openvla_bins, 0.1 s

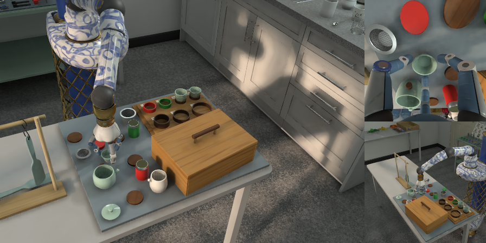R -267 115 1289, -6 76 64, 99 10 -3, 59, tips 0 -37 147, 32 18 147, -33 19 146. Base. Camera 979, 6 -76 -64

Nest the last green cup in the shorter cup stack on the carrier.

128 128 128 128 128 128 90 128 129 128 126 128 128 129 127 128 128 128 128
